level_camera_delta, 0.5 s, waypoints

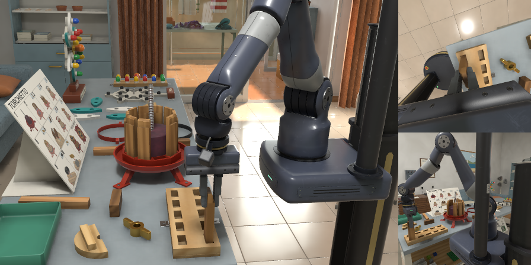R 34 463 828, 0 100 0, -99 0 -13, 15. Base. Camera 587, 1 35 94, 100 -2 0

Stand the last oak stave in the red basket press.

R492453519500507500485 B500500500
